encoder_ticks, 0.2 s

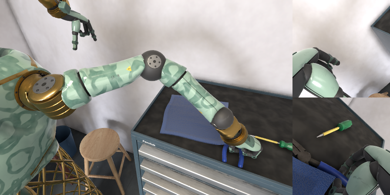R joints 107 41 -53 68 95 -23 -42, 301 -621 958, 17 3 -99, 16 -99 0, 3, tips 15 26 91, 15 48 92, 5 36 62. L joints 147 2 86 92 110 87 -92, 324 -55 1240, 0 0 -100, -100 0 0, 60, tips 13 11 103, 13 -89 104, 5 -36 62. Torso joints 775. Camera -97 -507 1416, 71 38 -59, 44 -90 -4
3261,2514,1444,2820,3128,1782,1571,3,15,26,91,15,48,92,5,36,62,3718,2074,3028,3091,3295,3033,1003,60,13,11,103,13,-89,104,5,-36,62,775

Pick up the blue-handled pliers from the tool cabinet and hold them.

3259,2514,1445,2819,3128,1783,1571,0,16,41,83,18,34,82,5,36,60,3718,2074,3028,3090,3295,3033,1002,61,13,10,103,14,-89,104,5,-36,62,774
